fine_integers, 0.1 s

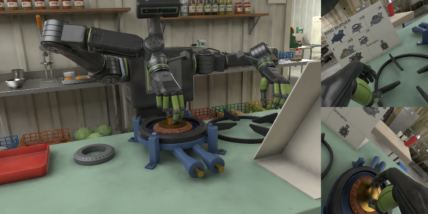R 464 -99 92, -1 0 -100, 100 4 -1, 25, tips 15 25 124, 25 64 125, 7 66 126, -10 43 56, -22 41 51. L 430 273 75, 14 -22 -97, -99 0 -15, 32, tips 15 -23 124, 21 -71 125, 4 -70 125, -12 -71 121, -27 -73 110. Base. Camera 1195 -368 325, -92 29 -25, 32 95 -5
46411,-9948,9238,-21725,-22684,112,2450,1463,2534,12382,2482,6360,12541,696,6609,12570,-997,4343,5567,-2178,4144,5104,42960,27339,7461,21509,-21872,3974,3207,1526,-2323,12400,2148,-7061,12545,397,-7000,12496,-1229,-7076,12109,-2712,-7277,10955,0,0,0

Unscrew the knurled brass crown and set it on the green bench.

46232,-9890,9608,-21122,-23212,3,958,1362,4232,11882,2273,5418,12233,610,5352,12089,-1028,4288,5578,-2126,4104,5147,42938,27411,7468,21516,-21874,3987,3204,1526,-2299,12394,2146,-7124,12543,335,-7074,12501,-1231,-7156,12111,-2707,-7296,10955,-1,-2,2
